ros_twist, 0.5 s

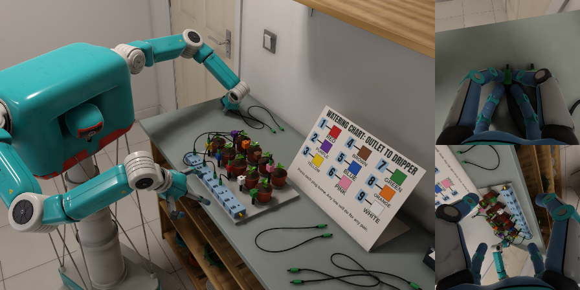R 563 -38 248, 13 63 -76, -99 6 -12, 100, tips 0 -57 124, 57 0 123, 0 57 123, -57 0 123. L 161 727 17, -56 40 -73, -1 87 49, 18, tips 0 17 122, 15 0 121, 0 -15 122, -15 0 121. Base. Camera 1094 -652 1003, -47 66 -59, 81 58 0

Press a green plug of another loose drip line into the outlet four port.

right_twist: {linear: {x: 0.000, y: 0.000, z: 0.000}, angular: {x: 0.00, y: 0.00, z: 0.00}}
right_gripper: {position: 0.101}
right_thumb: {thumb_x: 0.000, thumb_y: 0.000, thumb_z: 0.000}
right_index: {index_x: 0.000, index_y: 0.000, index_z: 0.000}
right_middle: {middle_x: 0.000, middle_y: 0.000, middle_z: 0.000}
right_ring: {ring_x: 0.000, ring_y: 0.000, ring_z: 0.000}
left_twist: {linear: {x: 0.000, y: 0.000, z: 0.003}, angular: {x: 0.00, y: 0.00, z: 0.00}}
left_gripper: {position: 0.029}
left_thumb: {thumb_x: 0.000, thumb_y: 0.000, thumb_z: 0.000}
left_index: {index_x: 0.000, index_y: 0.000, index_z: 0.000}
left_middle: {middle_x: 0.000, middle_y: -0.004, middle_z: 0.001}
left_ring: {ring_x: -0.006, ring_y: 0.000, ring_z: 0.001}
cmd_vel: {linear: {x: 0.000, y: 0.000}, angular: {z: 0.000}}
